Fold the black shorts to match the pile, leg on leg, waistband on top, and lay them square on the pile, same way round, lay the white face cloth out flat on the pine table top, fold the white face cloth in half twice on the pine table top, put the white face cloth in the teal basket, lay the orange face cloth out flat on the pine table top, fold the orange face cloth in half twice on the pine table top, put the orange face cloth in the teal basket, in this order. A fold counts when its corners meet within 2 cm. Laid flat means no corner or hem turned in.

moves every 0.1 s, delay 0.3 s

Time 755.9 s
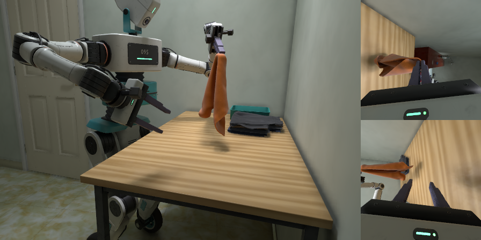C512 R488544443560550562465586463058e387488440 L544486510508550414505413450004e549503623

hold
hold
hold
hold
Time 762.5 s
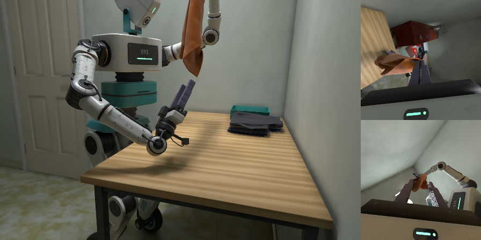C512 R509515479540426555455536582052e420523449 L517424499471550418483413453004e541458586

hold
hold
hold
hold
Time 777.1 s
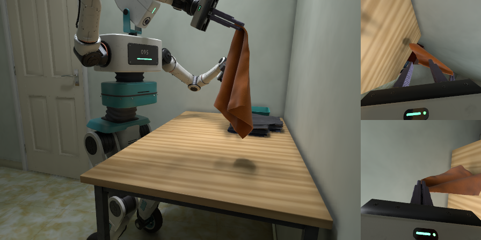C512 R551467461577542452464591522003e429432468 L562516534497531405556422473054e526527654

hold
hold
hold
hold
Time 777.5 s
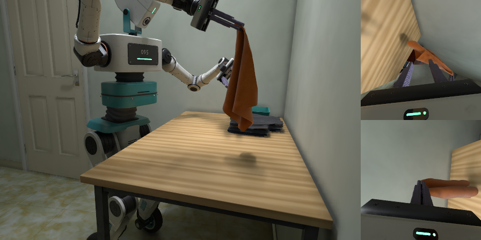C512 R551466461577542452464591522003e429432468 L562516534497531405556422473054e526527654

hold
hold
hold
hold
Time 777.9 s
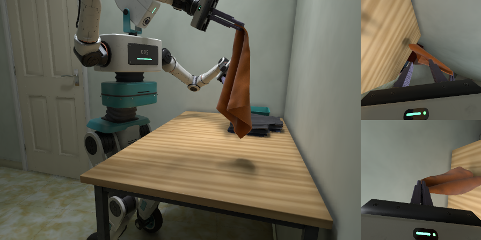C512 R551466461577542452464591522003e429432468 L562516534497531405556422473054e526527654

hold
hold
hold
hold
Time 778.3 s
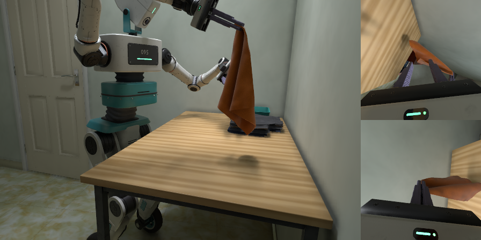C512 R551466461577542452464591522003e429432468 L562516534497531405556422473054e526527654

hold
hold
hold
hold
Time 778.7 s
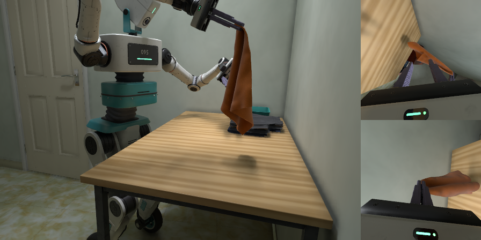C512 R551466461577542452464591522003e429432468 L562516534497531405556422473054e526527654

hold
hold
hold
hold
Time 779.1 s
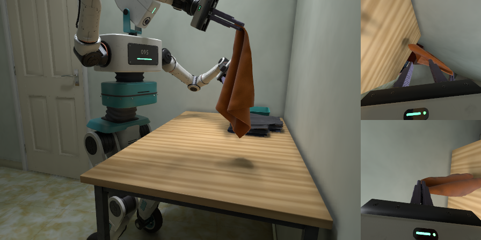C512 R551466461577542452464591522003e429432468 L562516534497531405556422473054e526527654

hold
hold
hold
hold
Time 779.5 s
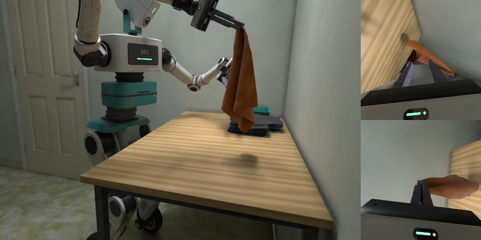C512 R551466461577542452464591522003e429432468 L562516534497531405556422473054e526527654

hold
hold
hold
hold
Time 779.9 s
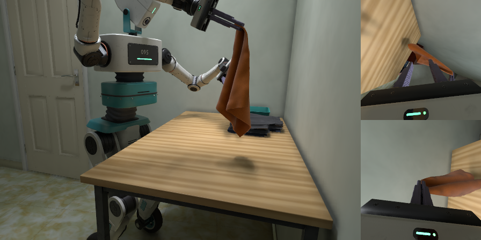C512 R551466461577542452464591522003e429432468 L562516534497531405556422473054e526527654

hold
hold
hold
hold
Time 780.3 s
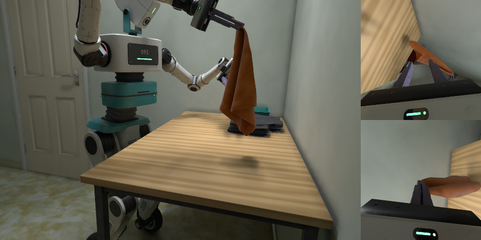C512 R551466461577542452464591522003e429432468 L562516534497531405556422473054e526527654

hold
hold
hold
hold
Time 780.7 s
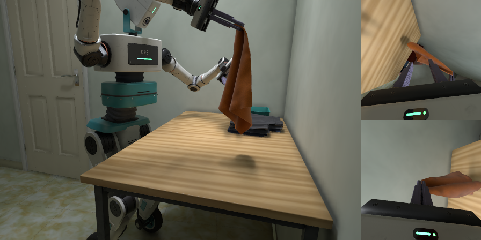C512 R551466461577542452464591522003e429432468 L562516534497531405556422473054e526527654

hold
hold
hold
hold
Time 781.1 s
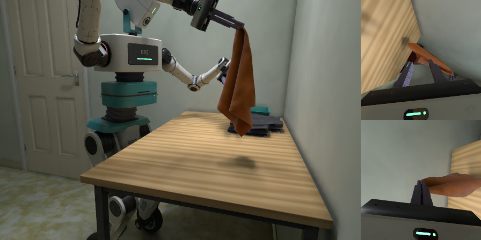C512 R551466461577542452464591522003e429432468 L562516534497531405556422473054e526527654

hold
hold
hold
hold
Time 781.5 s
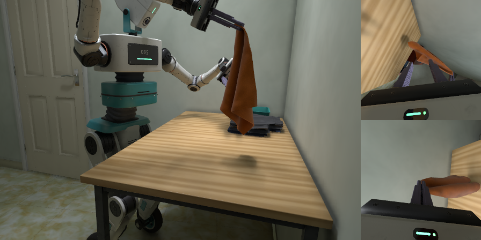C512 R551466461577542452464591522003e429432468 L562516534497531405556422473054e526527654

hold
hold
hold
hold
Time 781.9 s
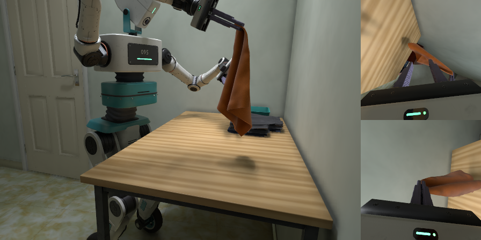C512 R551466461577542452464591522003e429432468 L562516534497531405556422473054e526527654

hold
hold
hold
hold
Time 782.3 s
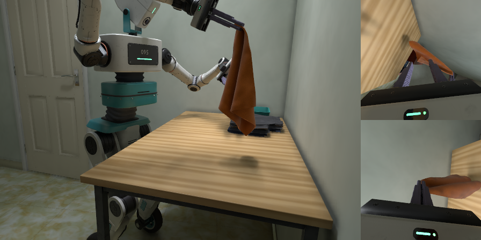C512 R551466461577542452464591522003e429432468 L562516534497531405556422473054e526527654

hold
hold
hold
hold
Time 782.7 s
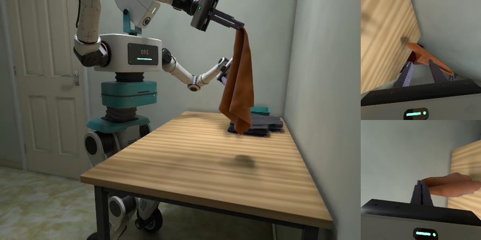C512 R551466461577542452464591522003e429432468 L562516534497531405556422473054e526527654

hold
hold
hold
hold
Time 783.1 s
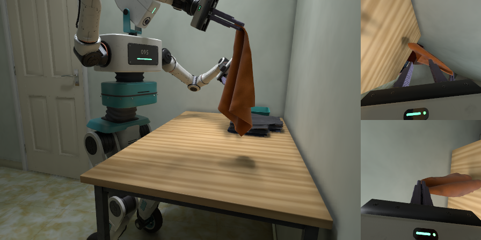C512 R551466461577542452464591522003e429432468 L562516534497531405556422473054e526527654

hold
hold
hold
hold
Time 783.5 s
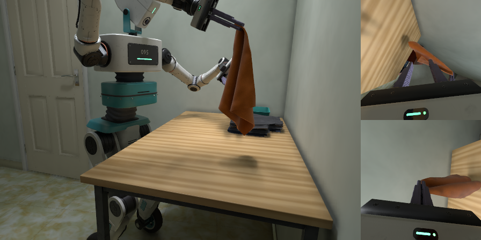C512 R551466461577542452464591522003e429432468 L562516534497531405556422473054e526527654

hold
hold
hold
hold
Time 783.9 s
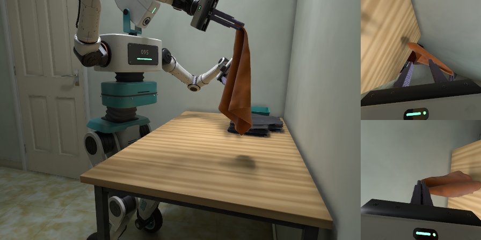C512 R551466461577542452464591522003e429432468 L562516534497531405556422473054e526527654

hold
hold
hold
hold
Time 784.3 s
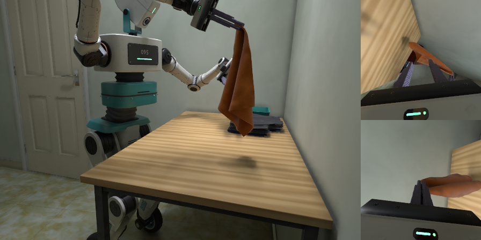C512 R551466461577542452464591522003e429432468 L562516534497531405556422473054e526527654

hold
hold
hold
hold
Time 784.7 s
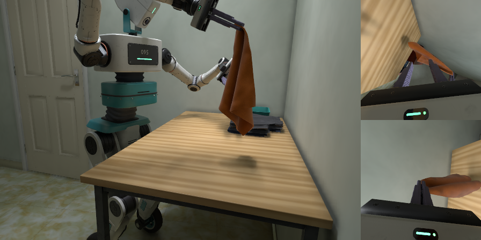C512 R551466461577542452464591522003e429432468 L562516534497531405556422473054e526527654

hold
hold
hold
hold
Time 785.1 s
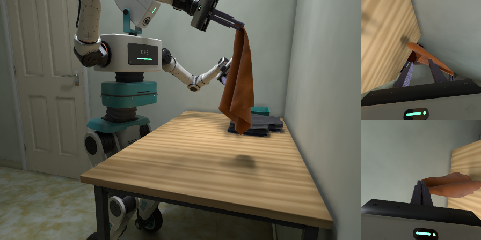C512 R551466461577542452464591522003e429432468 L562516534497531405556422473054e526527654

hold
hold
hold
hold
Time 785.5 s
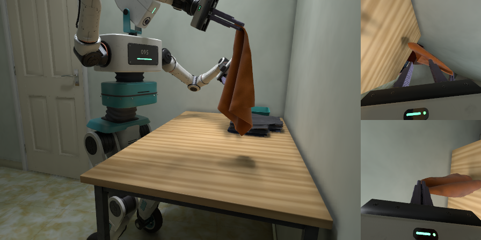C512 R551466461577542452464591522003e429432468 L562516534497531405556422473054e526527654

hold
hold
hold
hold
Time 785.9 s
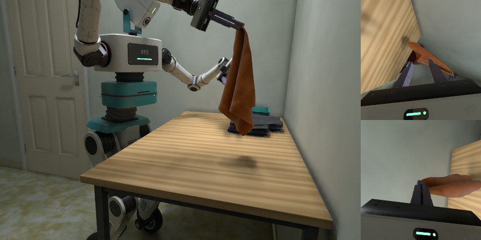C512 R551466461577542452464591522003e429432468 L562516534497531405556422473054e526527654

hold
hold
hold
hold
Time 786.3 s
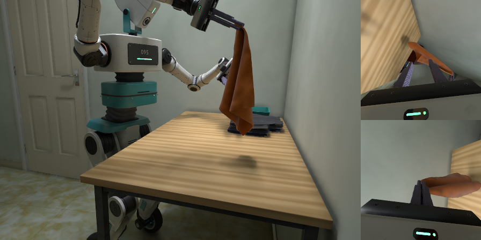C512 R551466461577542452464591522003e429432468 L562516534497531405556422473054e526527654

hold
hold
hold
hold
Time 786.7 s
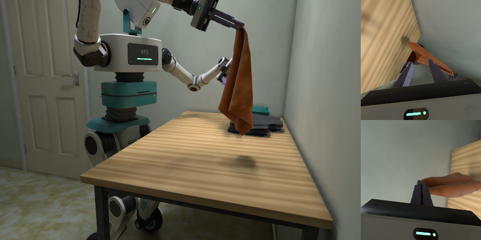C512 R551466461577542452464591522003e429432468 L562516534497531405556422473054e526527654

hold
hold
hold
hold
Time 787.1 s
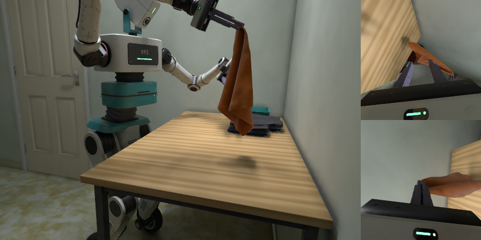C512 R551466461577542452464591522003e429432468 L562516534497531405556422473054e526527654

hold
hold
hold
hold
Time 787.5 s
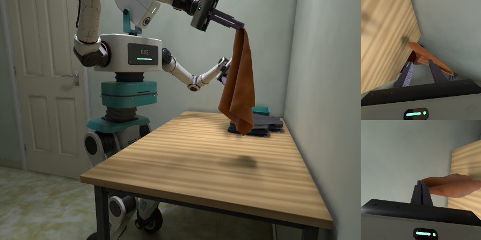C512 R551466461577542452464591522003e429432468 L562516534497531405556422473054e526527654

hold
hold
hold
hold
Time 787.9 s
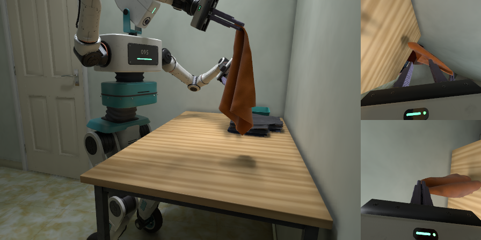C512 R551466461577542452464591522003e429432468 L562516534497531405556422473054e526527654

hold
hold
hold
hold
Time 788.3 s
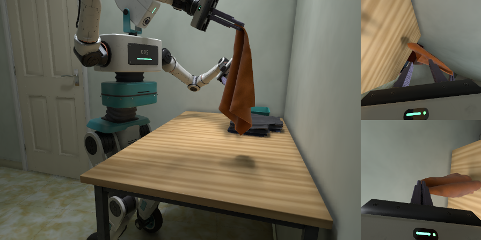C512 R551466461577542452464591522003e429432468 L562516534497531405556422473054e526527654

hold
hold
hold
hold
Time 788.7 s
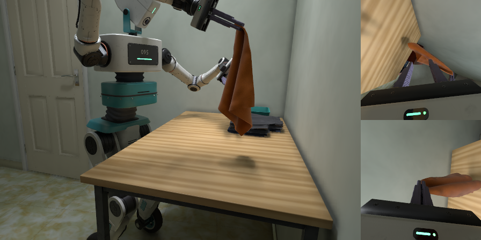C512 R551466461577542452464591522003e429432468 L562516534497531405556422473054e526527654

hold
hold
hold
hold
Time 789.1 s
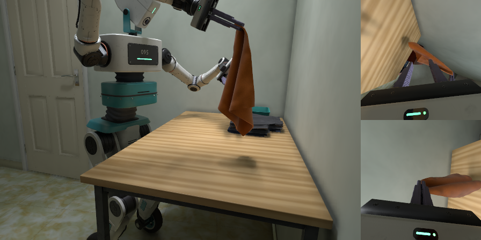C512 R551466461577542452464591522003e429432468 L562516534497531405556422473054e526527654

hold
hold
hold
hold
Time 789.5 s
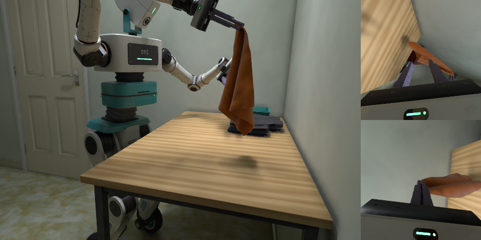C512 R551466461577542452464591522003e429432468 L562516534497531405556422473054e526527654

hold
hold
hold
hold
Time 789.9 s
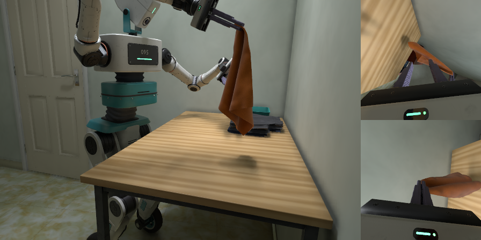C512 R551466461577542452464591522003e429432468 L562516534497531405556422473054e526527654

hold
hold
hold
hold
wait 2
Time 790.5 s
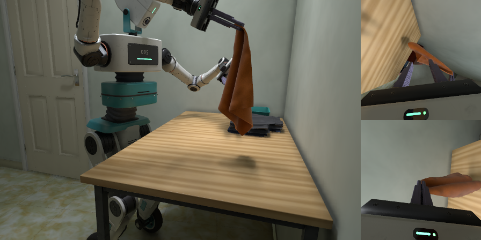C512 R551466461577542452464591522003e429432468 L562516534497531405556422473054e526527654

hold
hold
hold
hold
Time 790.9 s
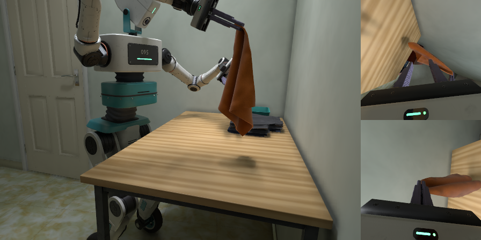C512 R551466461577542452464591522003e429432468 L562516534497531405556422473054e526527654

R500500500500499500500 L500500500500500501500
R499500501 L499500499499500501500
R499500501500498500500 L498501498499500502500
R499499501500497500500 L497501498499500502500
R499499502500496500500 L497501498499500503500
R498499502500495500500 L496501497498500503500
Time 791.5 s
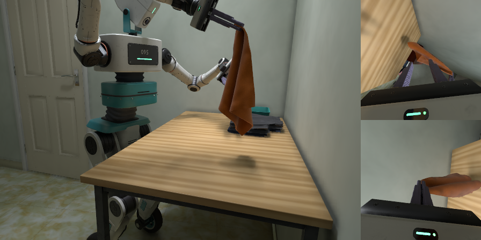C512 R551467461577542453464591522003e429432468 L562516534497530405557422473054e526528654

R498499503500495500500 L496502497498500504500
R498499503500494500500 L495502496498500504500
R497499504500493500500 L495503496497500505500
R497499504500492500500e489502493 L494503495497501506500
